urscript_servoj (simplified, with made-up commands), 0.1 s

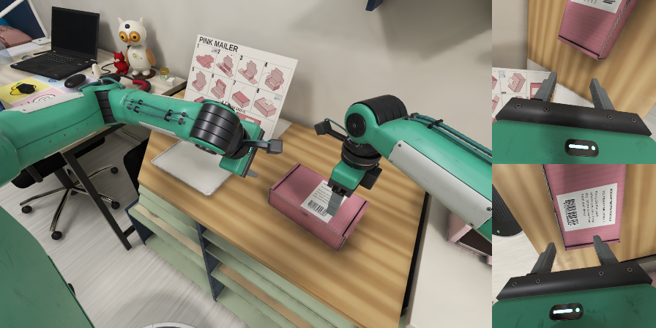R joints 90 32 -91 96 90 -90 -24, 602 -121 136, -1 -1 -100, 100 -3 -1, 68. L joints 71 33 -75 124 41 -97 -1, 565 83 153, 61 -3 -79, -78 -15 -60, 60. Torso joints 530. Base. Camera 201 -178 575, 55 46 -70, 65 -76 1
right: servoj([1.5717, 0.5541, -1.5814, 1.6771, 1.5688, -1.5743, -0.4227])
right: rq_move(98)
left: servoj([1.2388, 0.5697, -1.3045, 2.1627, 0.7134, -1.6953, -0.0169])
left: rq_move(115)
set_torso([0.530])
set_base([0.000, 0.000, 0.0000])

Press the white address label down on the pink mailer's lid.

right: servoj([1.5979, 0.6701, -1.5528, 1.7577, 1.6000, -1.6177, -0.4573])
right: rq_move(70)
left: servoj([1.2382, 0.5696, -1.3054, 2.1618, 0.7119, -1.6942, -0.0169])
set_base([0.000, 0.000, 0.0004])
